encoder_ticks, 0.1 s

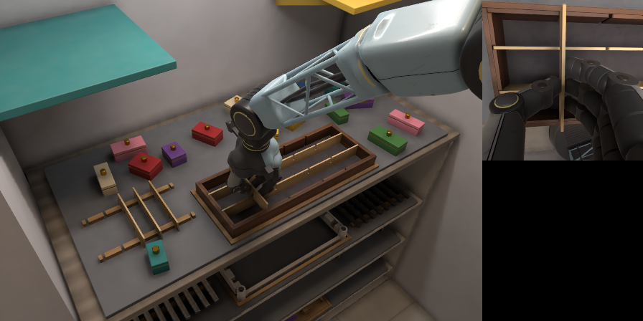R joints -37 34 -36 107 14 35 107, 734 53 83, 19 -18 -97, -34 -93 11, 0, tips 0 -12 176, 30 9 178, 0 10 178, -30 10 178. Torso joints 460. Camera 316 611 793, 46 -58 -67, -78 -63 0
1624,2435,1634,3268,2202,2448,3260,0,0,-12,176,30,9,178,0,10,178,-30,10,178,460

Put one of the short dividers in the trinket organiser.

1650,2449,1654,3245,2214,2488,3242,0,0,7,167,30,-3,173,0,2,174,-30,0,174,460
